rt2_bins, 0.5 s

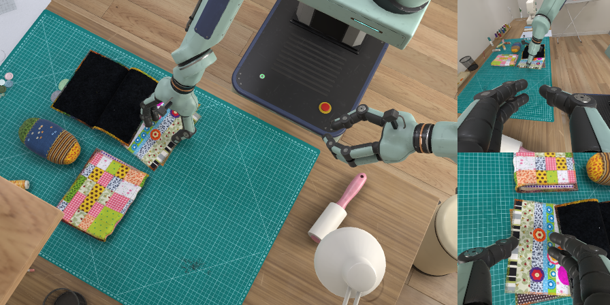R 698 -214 38, 37 -14 -92, -15 -98 9, 58, tips 0 -41 177, 15 39 178, -15 39 178. L 599 187 280, 15 -81 -57, -99 -14 -6, 20, tips 0 22 176, 15 -21 178, -15 -21 178. Camera 1104 143 1377, -30 -12 -95, -48 88 4

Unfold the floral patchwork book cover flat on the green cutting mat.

0 128 127 120 128 128 128 206 128 146 124 128 115 126 128 114 125 128 128 128 128 128 128 221 128 128 128 128 128 128 128 128 128
